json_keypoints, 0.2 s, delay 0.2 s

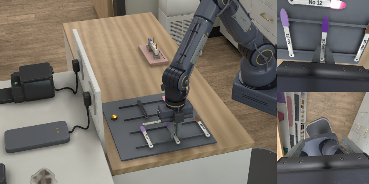R 251 -169 281, 0 0 -100, -31 -95 0, 110. L 110 640 29, 0 0 -100, -55 -84 0, 12. Base. Camera -666 1672 1000, 57 -63 -53, -75 -66 -2
{"right": {"points": [251.1, -168.9, 401.2, 270.7, -106.7, 281.3, 230.8, -230.5, 281.1]}, "left": {"points": [110.3, 639.9, 148.6, 101.3, 626.5, 28.6, 118.8, 653.0, 28.6]}, "base": [0.0, 0.0, 0.000]}

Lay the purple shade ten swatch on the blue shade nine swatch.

{"right": {"points": [251.2, -168.6, 401.2, 270.8, -106.4, 281.3, 231.0, -230.1, 281.1]}, "left": {"points": [113.3, 637.6, 165.5, 105.3, 625.9, 45.5, 120.8, 649.4, 45.5]}}
